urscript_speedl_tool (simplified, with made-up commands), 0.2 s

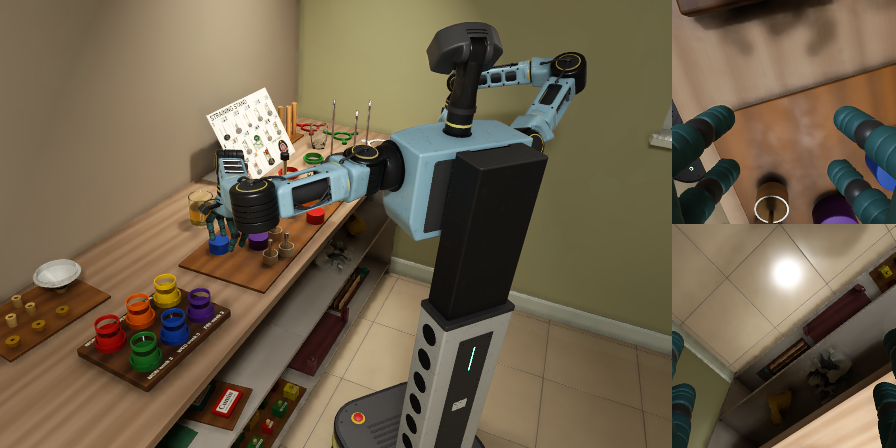R 401 643 1583, 0 100 0, -90 0 -43, 112, tips 19 -66 131, 19 66 131, -19 66 131, -19 -66 131. L -247 775 1182, -6 100 -7, -77 0 63, 56, tips 19 36 131, 19 -36 131, -19 -36 131, -19 36 131. Base. Camera 927, 3 51 86, 100 -6 0

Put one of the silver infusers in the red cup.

right: speedl(in_tool([0.000, 0.000, 0.000, 0.00, 0.00, 0.00]), a=5)
right: rq_move(0)
right: set_thumb([0.000, 0.000, 0.000])
right: set_index([0.000, 0.000, 0.000])
right: set_middle([0.000, 0.000, 0.000])
right: set_ring([0.000, 0.000, 0.000])
left: speedl(in_tool([-0.237, -0.022, -0.013, 0.01, 0.06, 0.00]), a=5)
left: rq_move(127)
left: set_thumb([0.000, 0.000, 0.000])
left: set_index([0.000, 0.000, 0.000])
left: set_middle([0.000, 0.000, 0.000])
left: set_ring([0.000, 0.000, 0.000])
set_base([0.000, 0.000, 0.00])
